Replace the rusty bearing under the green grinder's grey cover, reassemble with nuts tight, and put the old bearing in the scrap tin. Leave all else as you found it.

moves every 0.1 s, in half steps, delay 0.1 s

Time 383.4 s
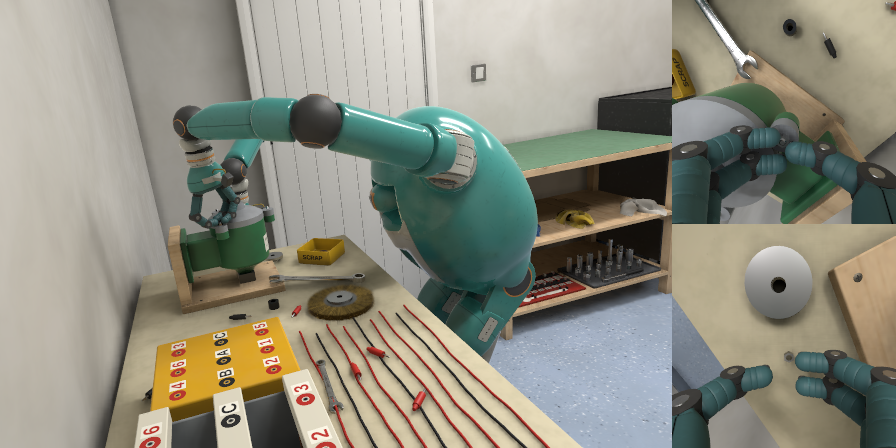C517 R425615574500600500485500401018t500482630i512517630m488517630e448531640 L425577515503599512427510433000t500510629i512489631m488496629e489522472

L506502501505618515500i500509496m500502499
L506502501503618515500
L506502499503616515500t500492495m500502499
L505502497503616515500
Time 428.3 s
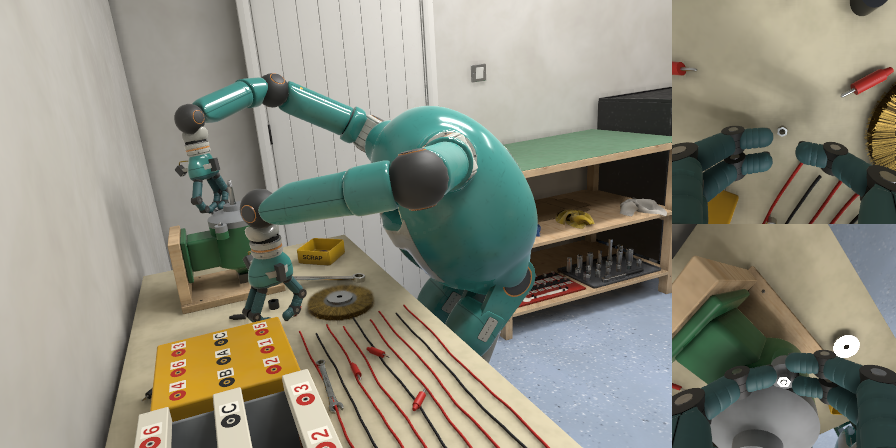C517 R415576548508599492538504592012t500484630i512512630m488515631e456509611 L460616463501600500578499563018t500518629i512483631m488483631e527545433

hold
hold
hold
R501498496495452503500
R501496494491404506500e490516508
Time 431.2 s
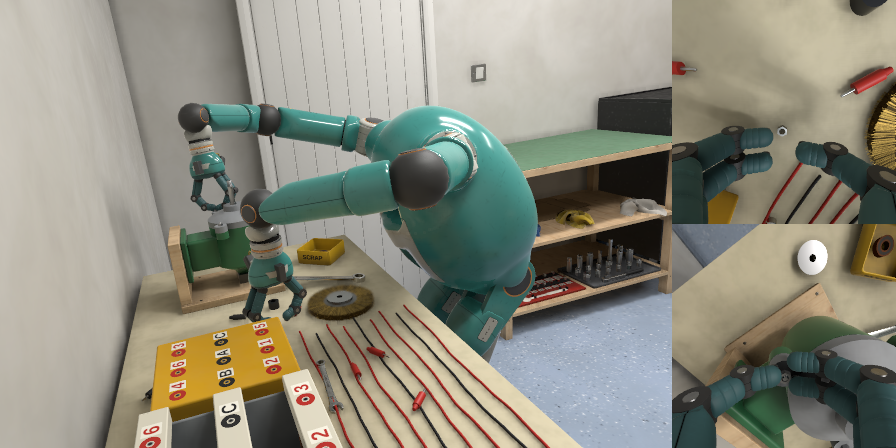C517 R417576549508599491596490474004t500489630i512510631m488511631e446530619 L460616463501600500578499563018t500518629i512483631m488483631e527545433

Ri500495500
Rt500502498i500499498m500495498
R500502500m500496498
R500502500502508500500i500500499m500495499
R502502500505544497500m500496499
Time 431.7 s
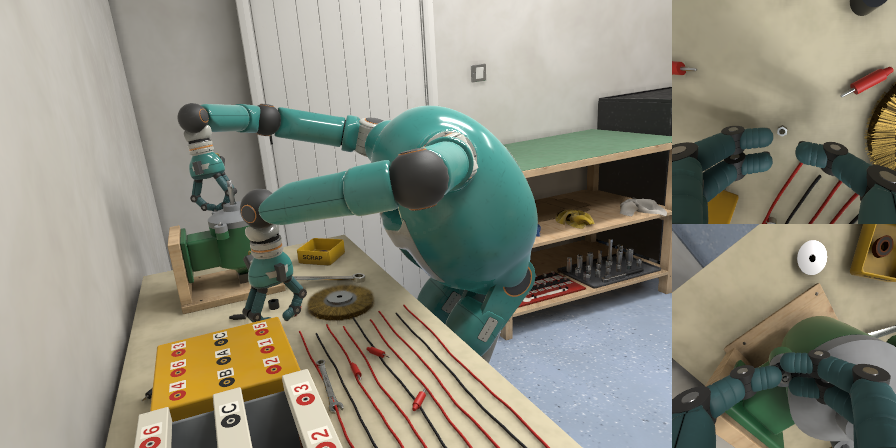C517 R417576549509599491596489473002t500490629i512506629m488511630e446530619 L460616463501600500578499563018t500518629i512483631m488483631e527545433

R502502498507584493500t500504498e504484499
R503502496510604492500i500499499m500495498
R503504496512610492500t500505498i500498499
R503504495510610492500t500505497m500494497
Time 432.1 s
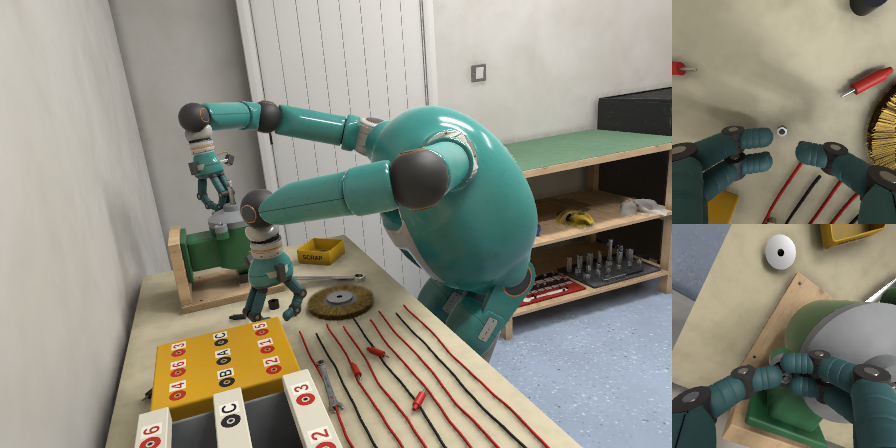C517 R418576549509599491563488423001t500490629i512505629m488511631e447527619 L460616464501600500578499563018t500518629i512483631m488483631e527545433

R501504494510610492500i500498499m500493497e506482493
R501502494510610492500t500506497
R499502494510608490500t500507496m500492496
R497504495510608490500e507486493
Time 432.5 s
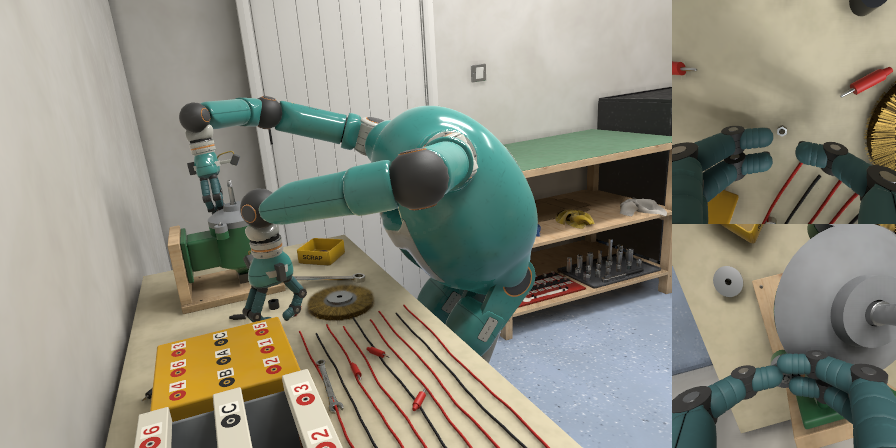C517 R418576548508599491497492400000t500490629i512503628m488511631e448524618 L460616463501600500578500563018t500518629i512483631m488483631e527545433

R497504495510610492500t500508495i500498499m500491496
R495502495512610492500
R495504497510610492500e506486491
R493504496510610492500t500509494i500498499m500489495
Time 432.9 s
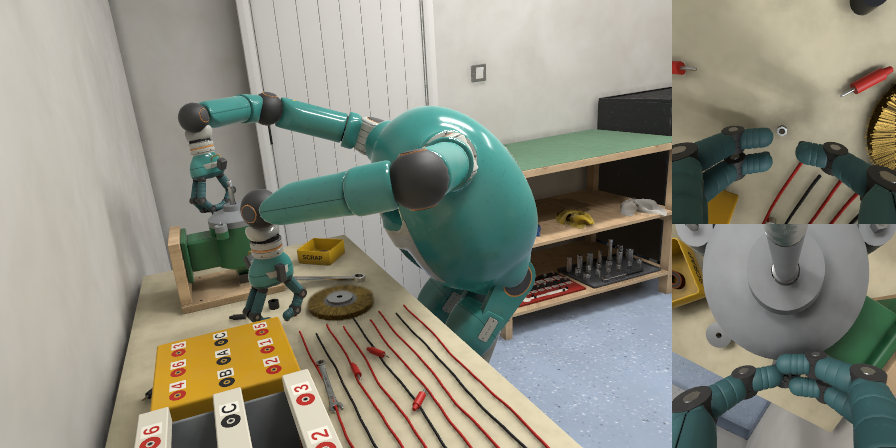C517 R418576546509599492420503440000t500490629i512502628m488511631e449521616 L460616463501600500578499563018t500518629i512483631m488483631e527545433

R492504498510610492500e508484491
R492504500510608492500t500511493i500497499e508484491
R492504500510608492500e508486491
R493504503510608492500t500512492i500497498m500488494e507486493
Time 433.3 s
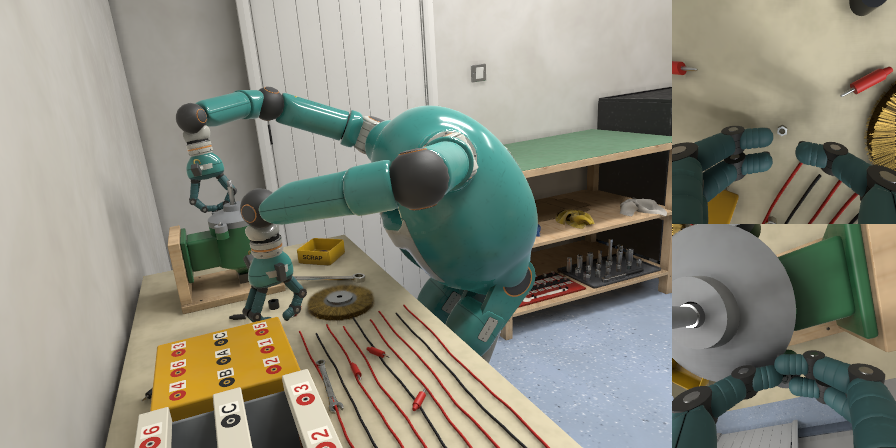C517 R417576546509599492402510517000t500490630i512501627m488511630e451517613 L460616463501600500578499563018t500518629i512483631m488483631e527545433

R493504505510610492500
R493504505510610492500t500513491i500497498m500486494
R494504507510608492500e509484498
R494504507510608492500e511480494
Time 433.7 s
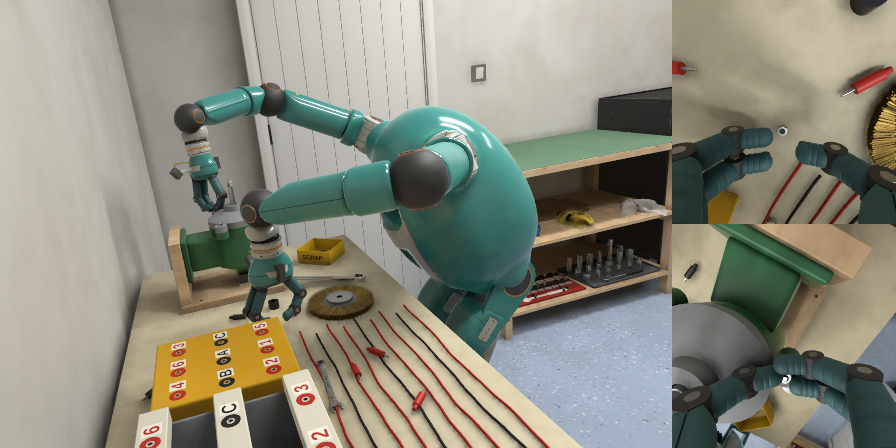C517 R416576546509599491445512583000t500491630i512500627m488511631e453514612 L460616463501600500578499563018t500518629i512483631m488483631e527545433

R496504507510608492500e511480494
R496504507510610492500e511482496
R498504508510602492500t500510493m500489495e511482496
R499504506507564495500t500504498i500499499m500496498
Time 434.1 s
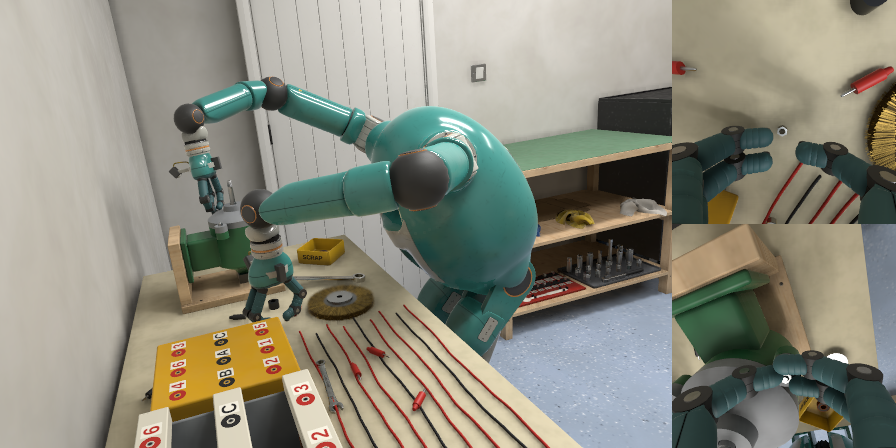C517 R415576547509599491513508599000t500491630i512500627m488511632e455511611 L460616463501600500578499563018t500518629i512483631m488483631e527545433

Rt500499500i500501500m500501500
Rt500497500i500502500m500502500
Rt500496500i500504500m500504500
Rt500495500i500505500m500505500
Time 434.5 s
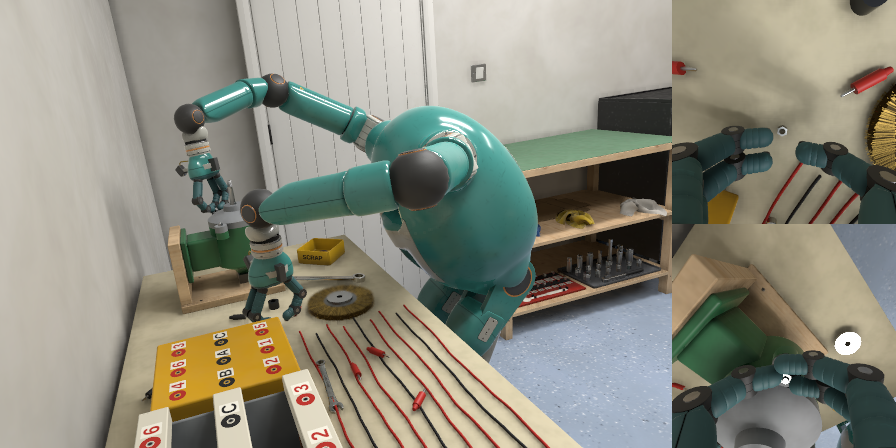C517 R415576548509599491540504592000t500490630i512501627m488512632e455510611 L460616463501600500578499563018t500518629i512483631m488483631e527545433

Rt500494501i500510502m500506500
Rt500494501i500510503m500506500
Rm500505500
Rt500497500i500505502
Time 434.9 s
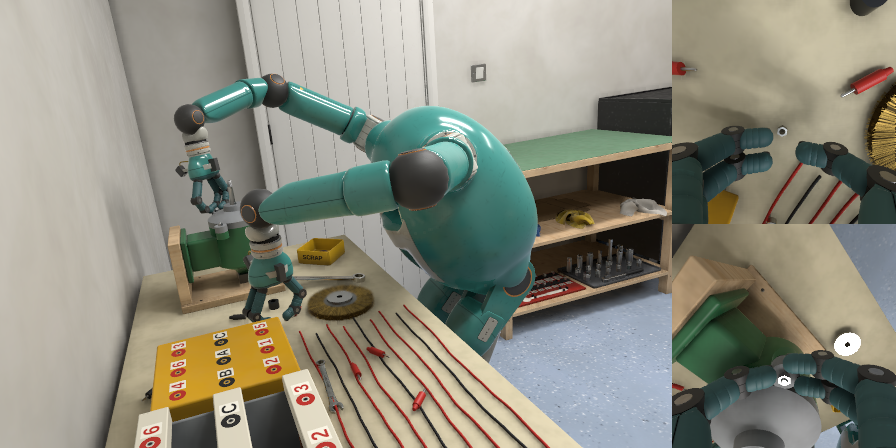C517 R415576548509599491540504592013t500484630i512511629m488517631e455510611 L460616463501600500578499563018t500518629i512483631m488483631e527545433

Rm500502500
Rt500499500m500498500
Rt500501500m500495500
Rt500502500
hold
R500500500500494500500i500499500m500498499
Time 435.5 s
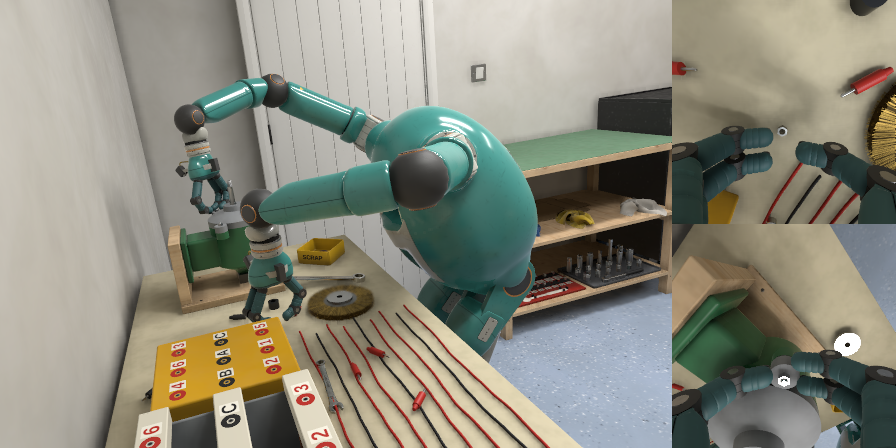C517 R415576548509599491540504592016t500483629i512514631m488517631e455510611 L460616464501600500578499563018t500518629i512483631m488483631e527545433

R499498496495454503500t500504497i500496498m500496497
R499496494491410506500t500507496i500493497m500493496
R499496494490388508500t500500501i500501500m500497499e489520504
R501498494490384510500
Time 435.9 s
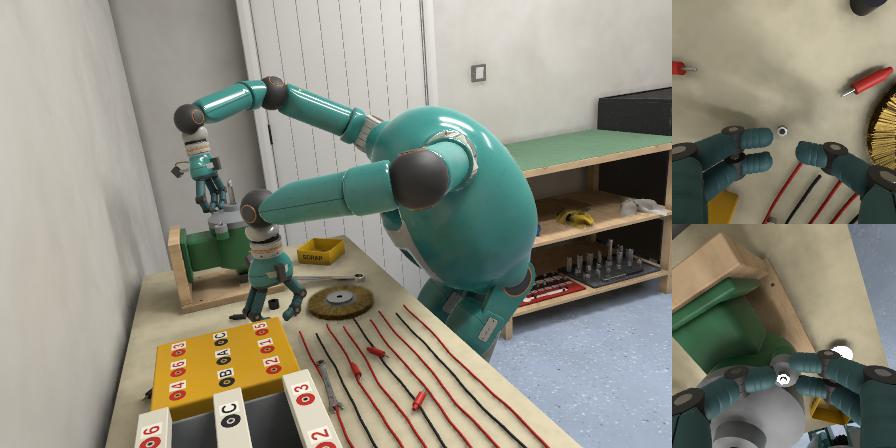C517 R415576547509599491507508599010t500486627i512511629m488515630e454512612 L460616463501600500578499563018t500518629i512483631m488483631e527545433

R504500493488386510500i500505502e491514504
R505498497488386508500e491514504
R505498497490386508500
R505500497490386510500
